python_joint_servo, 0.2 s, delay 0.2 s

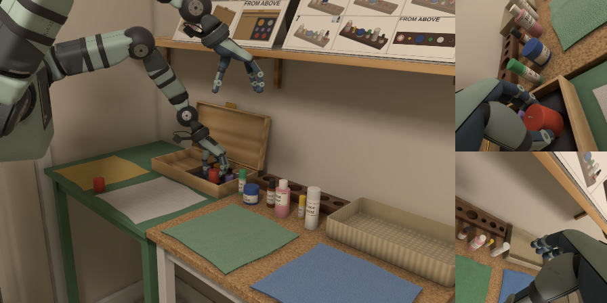R joints 152 13 42 95 46 -21 -10, 555 -109 1177, 0 0 -100, 100 0 0, 81, tips 13 -10 103, 18 89 104, 3 90 105, -11 90 102. L joints 109 -4 -24 84 -44 9 -26, 579 195 852, 1 -1 -100, -81 59 -1, 30, tips 13 -16 104, 20 -59 105, 5 -58 105, -8 -36 47. Torso joints 755. Base. Camera 280 -1015 1339, 26 91 -32, 96 -27 1
right.servo_j([2.650, 0.228, 0.733, 1.661, 0.810, -0.359, -0.179])
right.gripper.move(0.081)
right.move_thumb(0.013, -0.010, 0.103)
right.move_index(0.018, 0.089, 0.104)
right.move_middle(0.003, 0.090, 0.105)
right.move_ring(-0.011, 0.090, 0.102)
left.servo_j([1.907, -0.074, -0.424, 1.470, -0.769, 0.166, -0.458])
left.gripper.move(0.030)
left.move_thumb(0.013, -0.016, 0.104)
left.move_index(0.020, -0.059, 0.105)
left.move_middle(0.005, -0.058, 0.105)
left.move_ring(-0.008, -0.036, 0.047)
torso.move(0.755)
base.move(0.000, 0.000, 0.000)

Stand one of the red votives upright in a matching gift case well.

left.servo_j([1.857, -0.065, -0.412, 1.436, -0.754, 0.185, -0.462])
left.gripper.move(0.015)
left.move_thumb(0.014, -0.031, 0.101)
left.move_index(0.019, -0.053, 0.104)
left.move_middle(0.005, -0.052, 0.103)
